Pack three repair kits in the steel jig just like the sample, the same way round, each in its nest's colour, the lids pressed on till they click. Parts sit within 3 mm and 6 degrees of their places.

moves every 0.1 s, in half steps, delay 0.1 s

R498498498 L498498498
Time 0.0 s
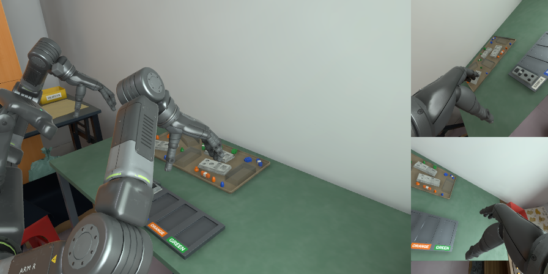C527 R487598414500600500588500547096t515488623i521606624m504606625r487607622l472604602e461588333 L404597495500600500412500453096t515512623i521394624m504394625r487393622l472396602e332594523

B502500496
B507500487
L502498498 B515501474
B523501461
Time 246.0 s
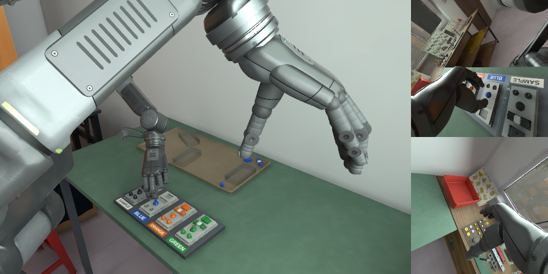C527 R524548333500600500599500487096t515488623i521606624m504606625r487607622l472604602e445537293 L454649454508599490501510600028t516476625i524434626m506433626r490460566l478460559e405570533

hold
L500496498
hold
hold
Lt499501500i499498501m500501499
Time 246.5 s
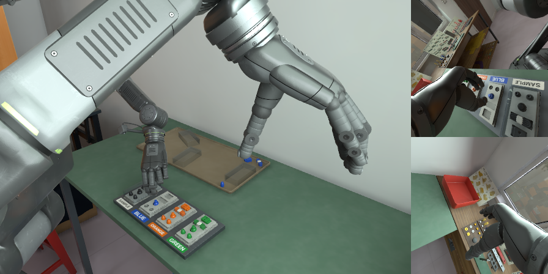C527 R524548333500600500599500487096t515488623i521606624m504606625r487607622l472604602e445537293 L454646454507599490501510599024t516473625i524434626m506433626r490460566l478460559e404570533

Lt499509501i498488502m499508494
Lt499523501i497475501m499519478
Lt500533499i495468498m499520462
Lt500530497i493474496m499513463
Lm500503477
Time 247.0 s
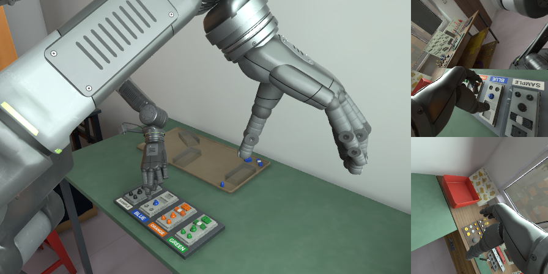C527 R524548333500600500599500487096t515488623i521606624m504606625r487607622l472604602e445537293 L454646454507599490501510599048t515494626i522410627m505452602r490460566l478460559e404570533

Lm501501489
Lm501501494
Lm501500496
L499500504500498500500t501495501i500510501
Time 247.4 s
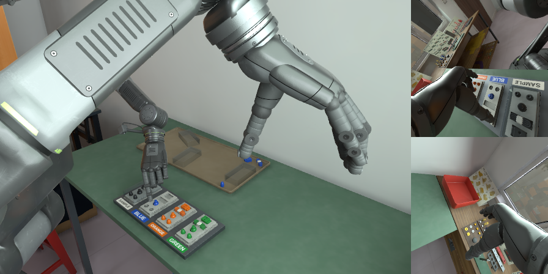C527 R524548333500600500599500487096t515488623i521606624m504606625r487607622l472604602e445537293 L454646454507599490501510599071t515512623i515395624m506457576r490460566l478460559e404570533

L498502514500494500500t501489502i500516502m500500499
L499502541500486500500t500485501i499515501
L498502571502476502500t500487500i500513500
L499500600503468504500t500490500i500511500
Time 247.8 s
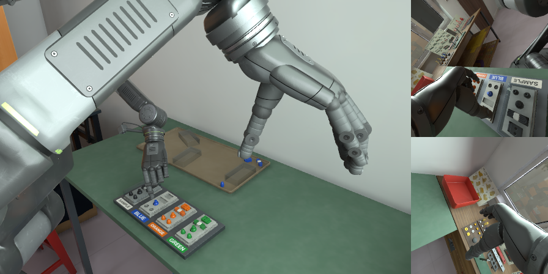C527 R524548333500600500599500487096t515488623i521606624m504606625r487607622l472604602e445537293 L454646457508599490496510599053t515501625i515410626m506456574r490460566l478460559e399570533

L496498616503462504500t500489500i500511500
L498498626501460504500t500488500i500512500
L499498632501458504500t500490500i500512500
L499498632503458506500t500491500i500511500
